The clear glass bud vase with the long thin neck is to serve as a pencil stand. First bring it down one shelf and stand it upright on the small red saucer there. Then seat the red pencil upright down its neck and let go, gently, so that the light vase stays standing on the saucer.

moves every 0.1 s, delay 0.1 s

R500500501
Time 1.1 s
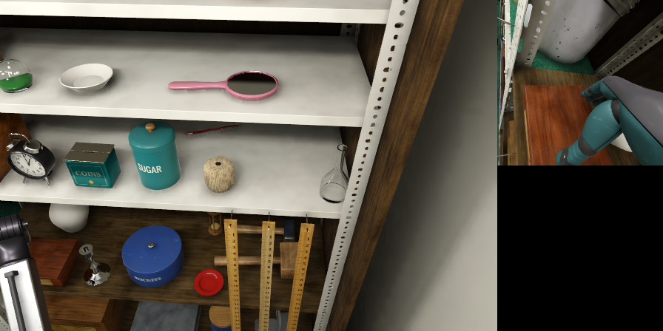C541 R311750434500600500434500575093t515490622i521603619m504605623r487605619l472601598e341714397

hold
Ri501500500r500493502l500498501
Ri502500500m501500500r500464501l501481507
Rm502500500r501442485l504457503
Rm502500500r503439464l509439482
Ri501500500r504461461l509451468
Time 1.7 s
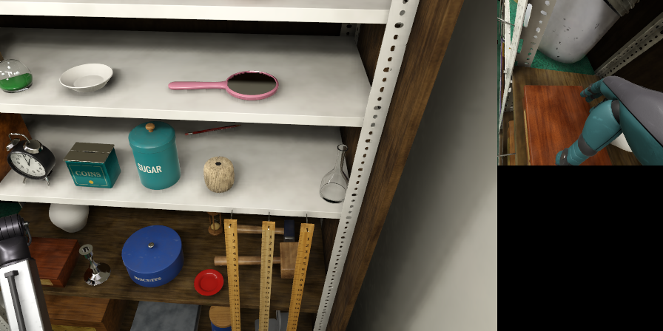C541 R311750434500600500434500575093t515490622i523603619m505605623r487571621l473582605e341714397

Rr503483472l507474470
hold
Rr500498494
R503497500502501502500t500504500i500497501m500496500l501499497
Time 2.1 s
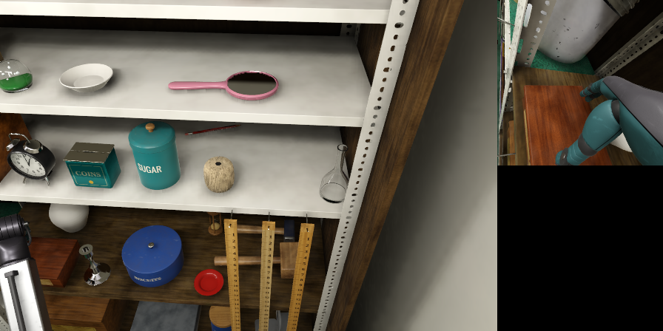C541 R311750434500600500434500575093t515490622i524603619m506605623r491532581l481533574e341714397

R509491499506502504500t500507500i500494502m500493500r500500498
R515485498509504507500t500510500i500491503m500490500
R520480498512505510500t500511500i500492502m500489500
R523477498514506512500t500511500i500491502m500489500
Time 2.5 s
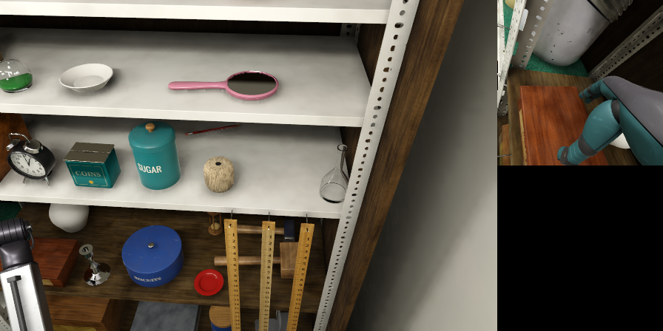C541 R314747433494600508437491577086t515497622i524598621m506599623r491531578l481532571e346714392

R524476497515506512500t500511500i500491501m500489500
R525476497515506512500t500510500i500490501m500489500
R525476497515506512500t500507500i500489500m500489500
R526475497516506512500t500506500i500489500m500489500
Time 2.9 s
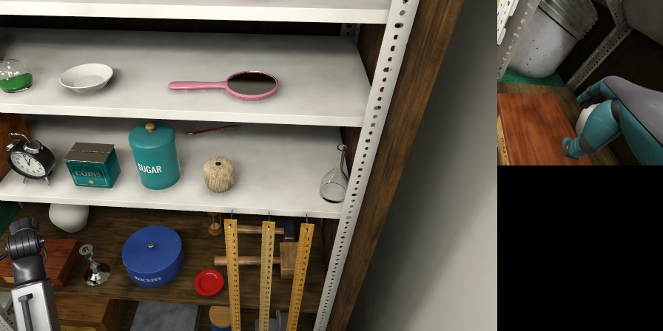C541 R324736433479593529447464577060t515510622i524586623m506585623r491531578l481532571e359715381

R526475496516506512500t500505500i500489500m500495500
R527476496515507512500t500506500i500495500m500495500
R528476496515507512500t500507500i500496500m500496500
R530477495515506512500t500497500m500499500
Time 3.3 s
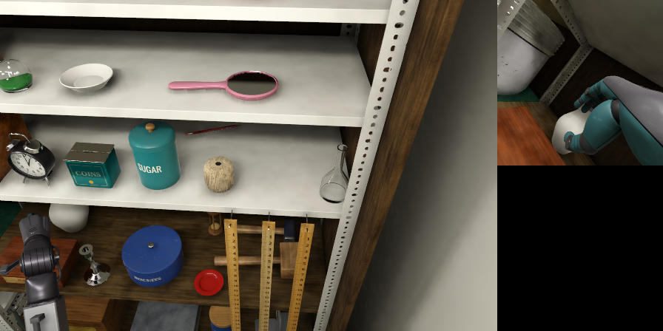C541 R335725432467579552463439570042t515517622i524574623m506575623r491531578l481532571e370719371

R532478495515506512500t500507498i499492499m500494498r500499498l501500499
R535479495515507512500t500501500i500499500m500499500r500500499l501500500
R537479495516507512500t500505500
R539480494516507512500t501511498i500496500m500495499r500500498l501500499
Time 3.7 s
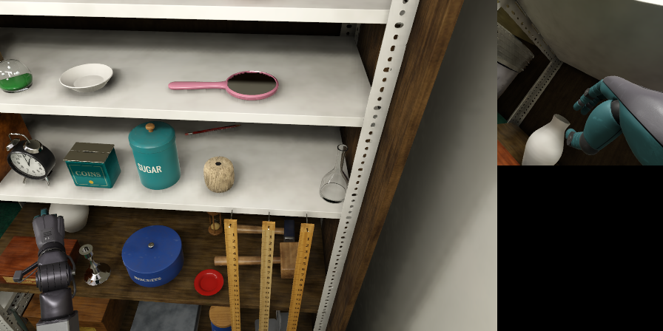C541 R349714430460559570482420557032t515522621i523569623m506570622r491531578l482532570e380724363

R541483494515508512500t500501500i500501500m500501500r500500501l500500501
R544485494514508512500r500500501
R546486494514508512500t499496501r500500501
R548488493514509512500
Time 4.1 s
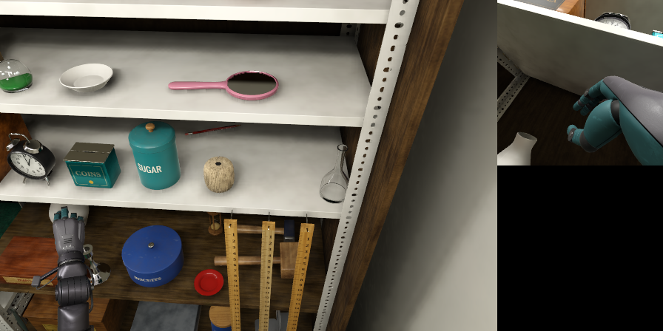C541 R367705427460535585503408539030t515525621i524570623m506570622r491531578l482532570e390731357

R548490493514510512500
R548491494514510513500
R548492495513510513500
R547493495512510513500
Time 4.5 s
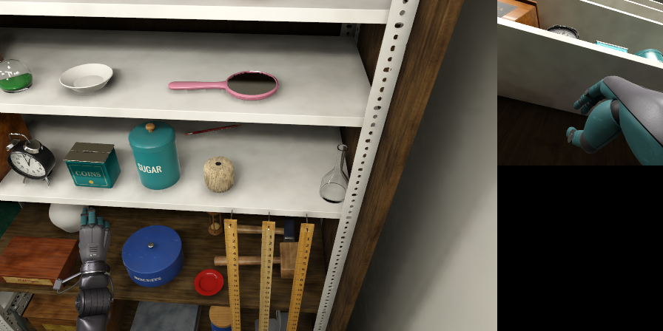C541 R388699424468509594524404518033t515524622i524571623m506572623r491531579l481532571e400738354

R546494494512510513500
R544496494511510514500
R543497494511511514500
R543499493510512515500
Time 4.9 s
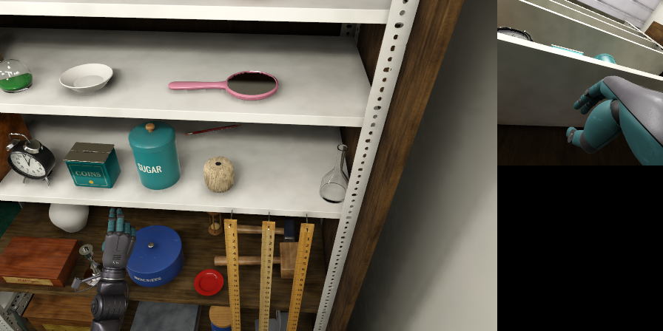C541 R406695421480490597541409499033t515524622i524571623m506572623r491531579l481532571e406743354

R542500492509512516500
R539500490508511516500
R537501488507511516500
R536503486506512516500
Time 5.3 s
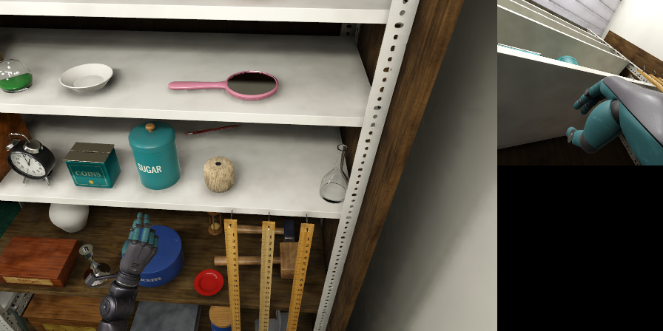C541 R427694416502473596560423477033t515524622i524571623m506572623r491531579l481532571e409746355

R535504484506512516500
R534505482506512516500
R534506480505512517500
R533507478504512517500
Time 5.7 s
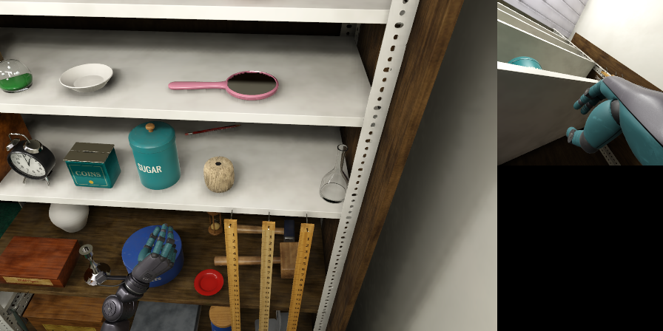C541 R443695408524467591570441460033t515524622i524571623m506572623r491531579l481532571e410746355

R532509476504512517500
R532511475504513516500
R533512473504513516500
R533514471503513517500
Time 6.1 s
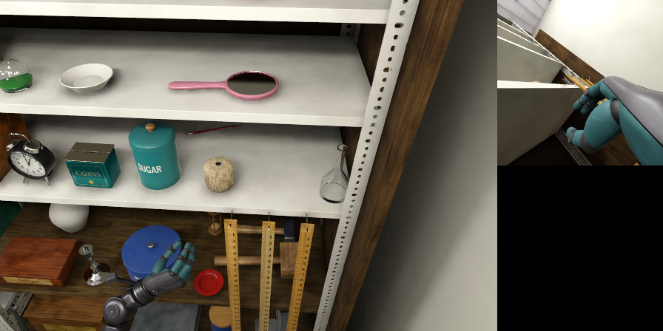C541 R458699397547470583574462444033t515524622i524571623m506572623r491531579l481532571e412744352

R534516470503513517500
R535519469502513516500
R536521468502513516500
R537521469501513516500
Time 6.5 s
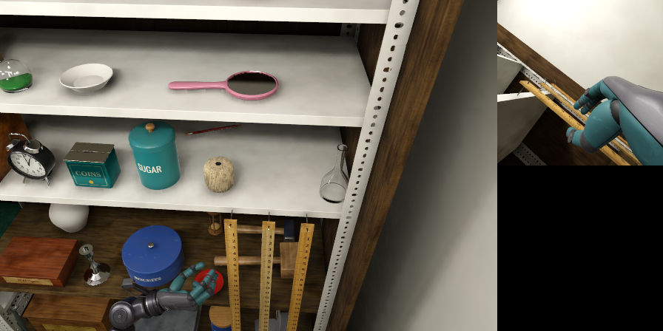C541 R474707383567480571569482430033t515524622i524571623m506572623r491531579l481532571e417741349

R537521471500514515500
R534519475500513513500
R528516481500510511500
R518510489500507507500
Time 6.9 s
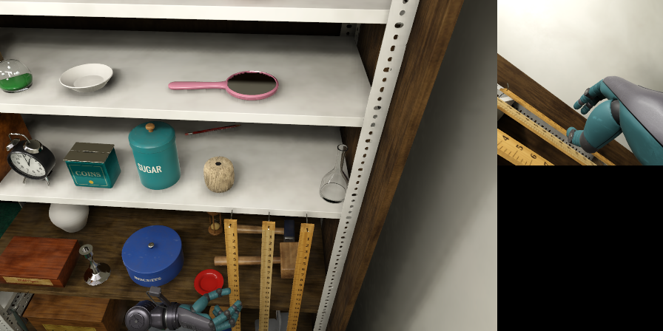C541 R490716369582495557557496418033t515524622i524571623m506572623r491531579l481532571e426740347

R507504496
R501500501500501501500
hold
hold
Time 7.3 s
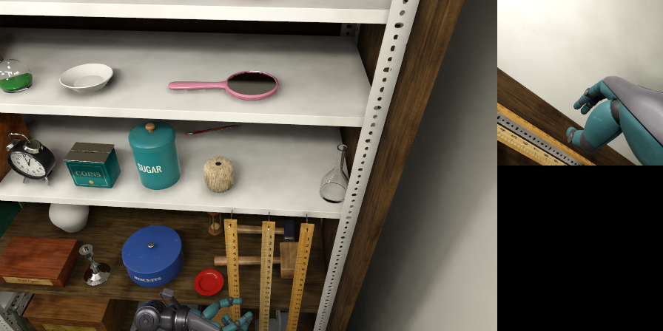C541 R495719366585500552552500415033t515524622i524571623m506572623r491531579l481532571e430739347

R499500501
hold
R498500502
hold
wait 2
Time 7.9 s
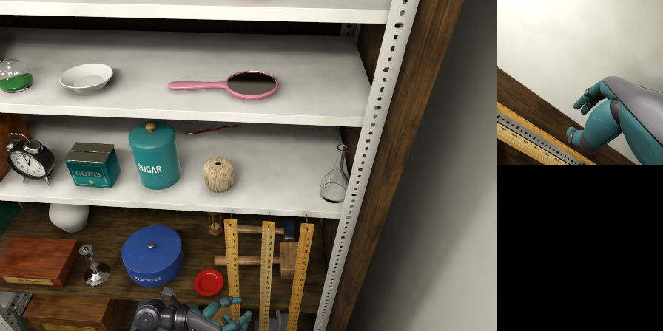C541 R495719367585500552552500415033t515524622i524571623m506572623r491531579l481532571e429739347

R499499500
R499496501e500496499
R499492501e500492500
R499488501e500488499
R499485501e501485499
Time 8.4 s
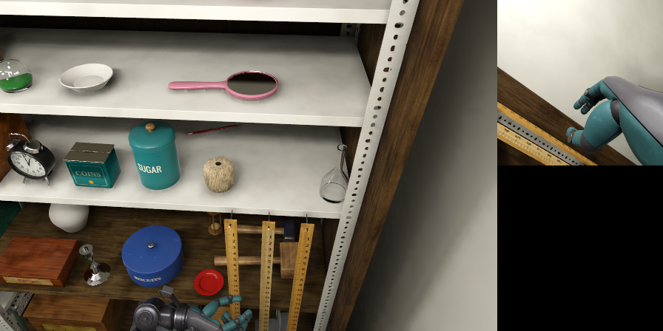C541 R495717367585500552552500415033t515524622i524571623m506572623r491531579l481532571e429737347

R499482501e501482499
R499479500e500479499
R499476500e500477499
R499477501e501477500
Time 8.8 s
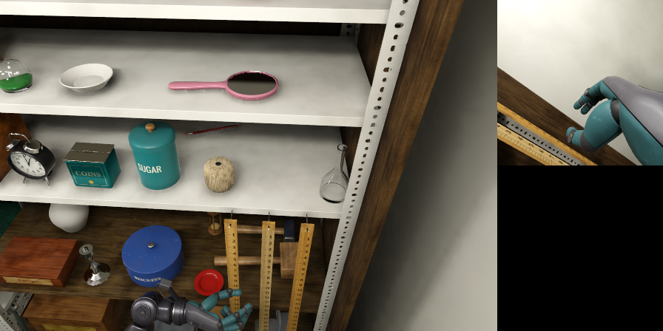C541 R495708366585500552552500415033t515524622i524571623m506572623r491531579l481532571e429730347

R499477501e501477500
R499476501e500477500
R499479501e501479499
R499481501e500481499
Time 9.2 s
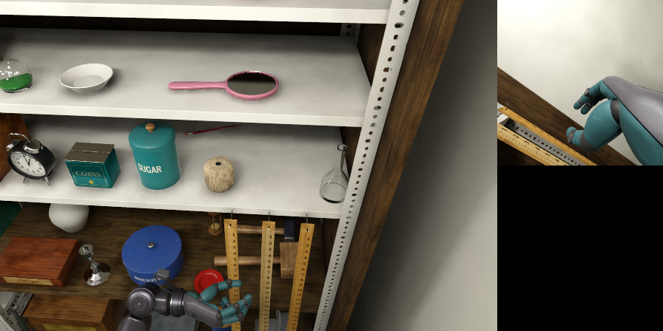C541 R495698367585500552552500415033t515524622i524571623m506572623r491531579l481532571e429720348

R499483501e501483499
R499481500e500482500
R499479500e500479499
R499477501e501478500
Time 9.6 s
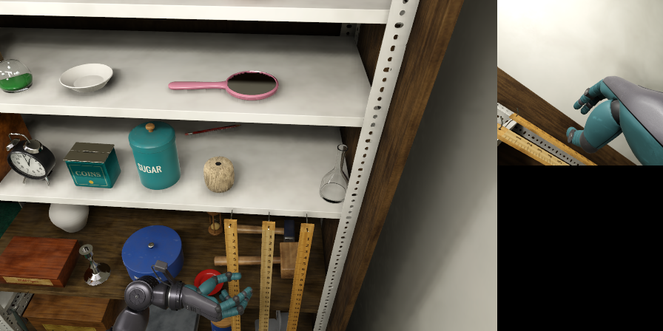C541 R495690366585500552552500415033t515524622i524571623m506572623r491531579l481532571e429712347

R499479501e500479500
R499478501e500478500
R499477501e500477499
R499480501e500480500
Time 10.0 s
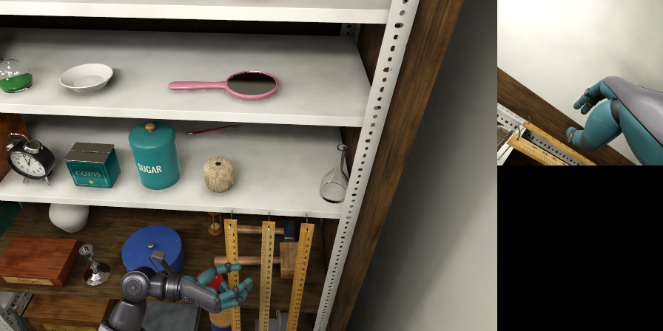C541 R495681366585500552552500415033t515524622i524571623m506572623r491531579l481532571e429702347

R498479501e500480500
R498479501e500479499
R499478501e501478499
R499477501e501477499
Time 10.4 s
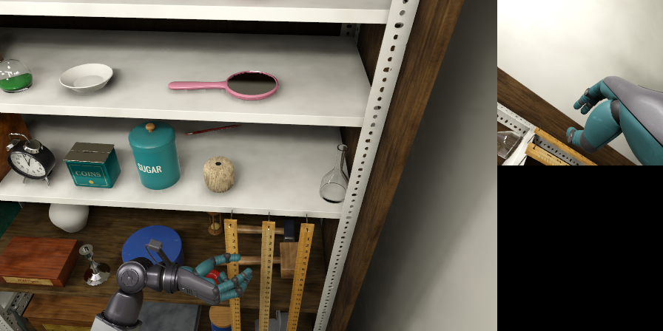C541 R495672367585500552552500415033t515524622i524571623m506572623r491531579l481532571e429693347

R499476501e501476499
R499476501e501477500
R499478501e501478499
R499479501e500479499
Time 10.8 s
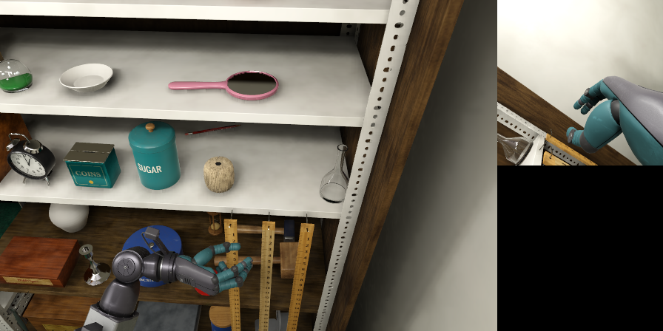C541 R495662367585500552552500415033t515524622i524571623m506572623r491531579l481532571e429683348

R499481501e501481499
R499481500e500481499
R499478500e500478499
R499476501e501477500
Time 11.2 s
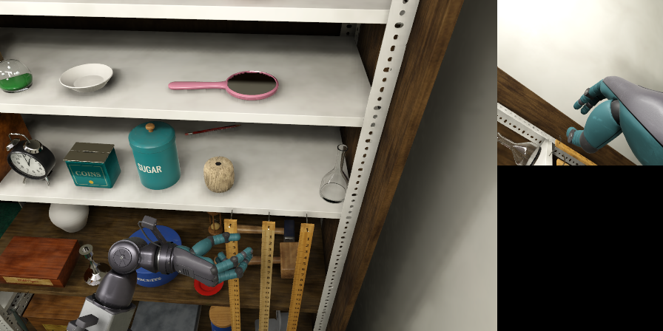C541 R495654366585500552552500415033t515524622i524571623m506572623r491531579l481532571e429675347

R498478501e500478500
R498478501e500478500
R499477501e501478500
R499478501e501478500
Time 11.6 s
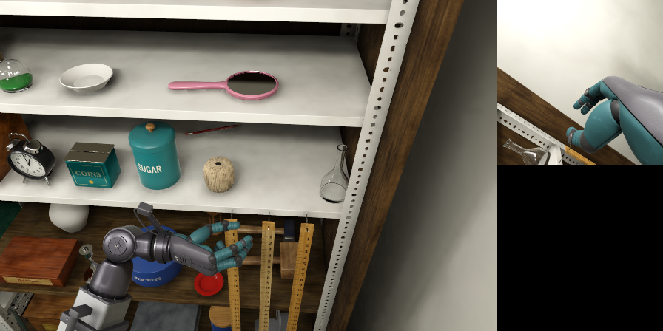C541 R495644366585500552552500415033t515524622i524571623m506572623r491531579l481532571e429665347

R499478501e500478499
R499479501e500479500
R499481501e500481500
R499485501e500484499
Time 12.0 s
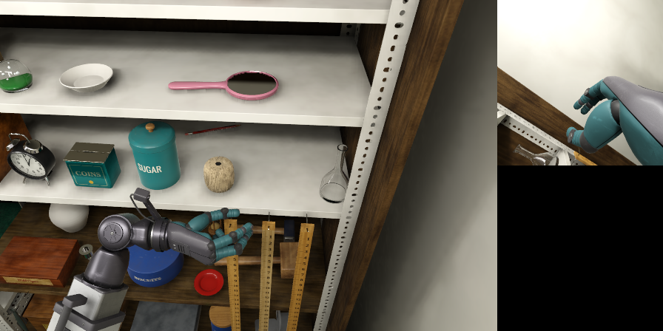C541 R495635366585500552552500415033t515524622i524571623m506572623r491531579l481532571e429656347

R498488501
R498492501e500492499
R499495501
hold
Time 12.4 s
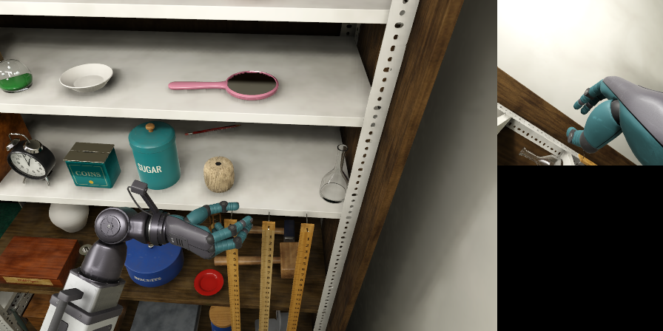C541 R495631366585500552552500415033t515524622i524571623m506572623r491531579l481532571e429651347

hold
hold
R506500509
R515501517
R523502525
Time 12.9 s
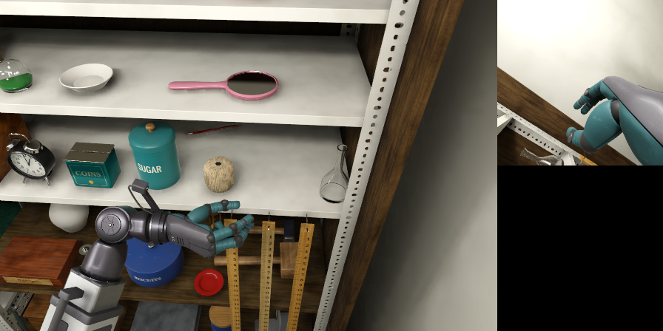C541 R496631367585500552552500415033t515524622i524571623m506572623r491531579l481532571e430650348

R528503529
R531503532
R532503533
R533503534
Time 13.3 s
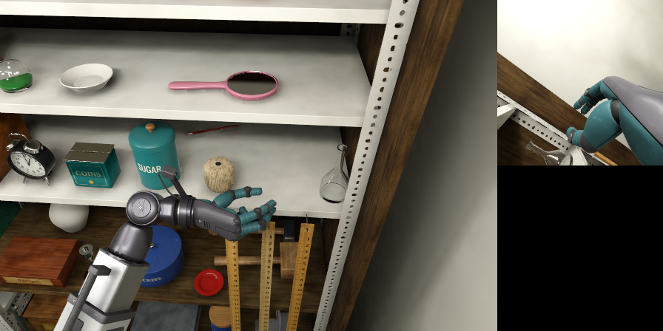C541 R508632379585500552552500415033t515524622i524571623m506572623r491531579l481532571e441650359

R533504533
R530503531
R526502527
R521502521
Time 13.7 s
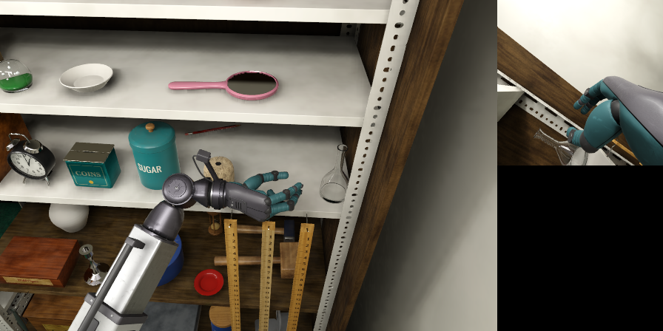C541 R523634393585500552552500415033t515524622i524571623m506572623r491531579l481532571e454650372

R514501515
R506501509
hold
R498499500
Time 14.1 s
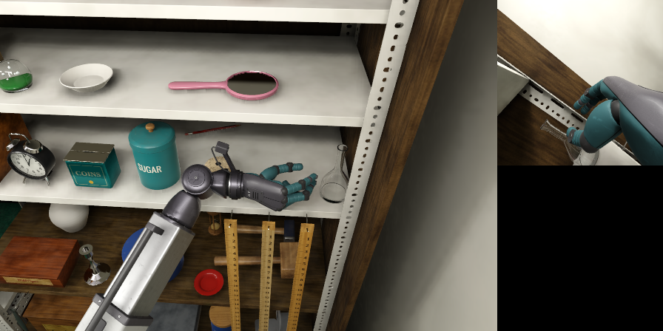C541 R530635400585500552552500415033t515524622i524571623m506572623r491531579l481532571e460650379

hold
hold
hold
R498498501
R497498500
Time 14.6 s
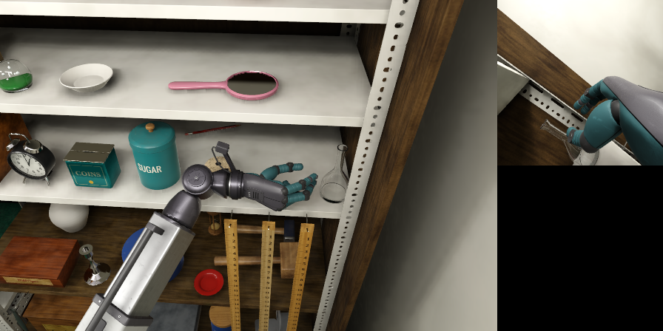C541 R530635400585500552552500415033t515524622i524571623m506572623r491531579l481532571e460650379

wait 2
R499499501
hold
R504499504500501500500
R513499510
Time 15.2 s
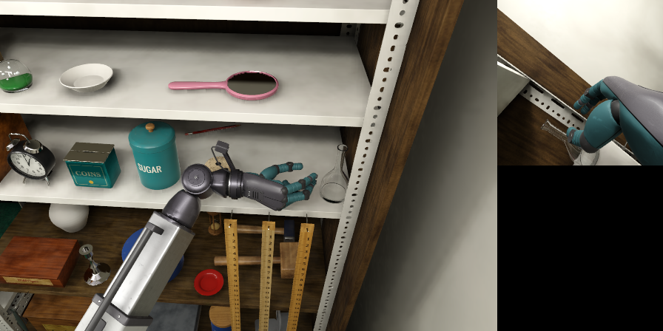C541 R530635400585500552552500415033t515524622i524571623m506572623r491531579l481532571e460650379

R522500515
R528500518
R530500519
R528499519
